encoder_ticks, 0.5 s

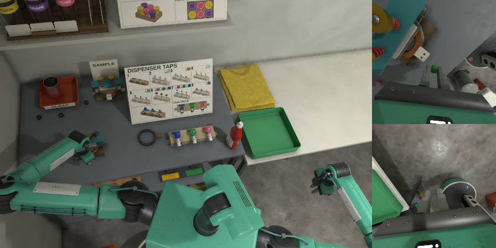R joints 68 85 -75 115 -94 85 -77, 451 -478 168, 0 0 -100, -95 -30 0, 17. L joints 69 110 -99 120 -98 61 -19, 283 586 80, 1 -1 -100, -50 -87 0, 16. Torso joints 726. Base. Camera -206 86 1453, 53 7 -85, 28 -96 10
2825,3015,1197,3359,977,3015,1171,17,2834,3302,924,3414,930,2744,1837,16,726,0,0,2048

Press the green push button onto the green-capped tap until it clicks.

2825,3015,1198,3360,978,3017,1171,17,2870,3170,996,3494,900,2862,2051,7,725,0,0,2048
